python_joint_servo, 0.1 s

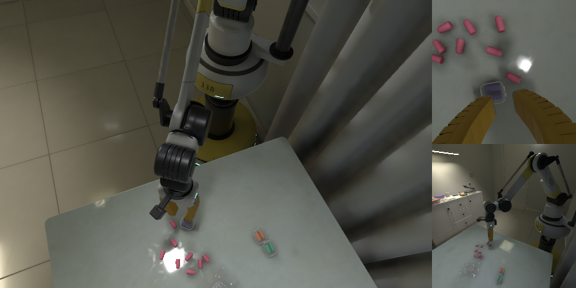R joints -8 44 135 3 83 5, 658 105 56, 10 7 -99, 5 -100 -7, 25. Torso joints 42. Camera 854 215 852, -48 -11 -87, -37 92 9
arm.servo_j([-0.143, 0.771, 2.353, 0.059, 1.455, 0.092])
arm.gripper.move(0.025)
torso.move(0.042)

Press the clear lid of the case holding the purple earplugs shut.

arm.servo_j([-0.155, 0.598, 2.418, 0.029, 1.225, 0.102])
arm.gripper.move(0.057)
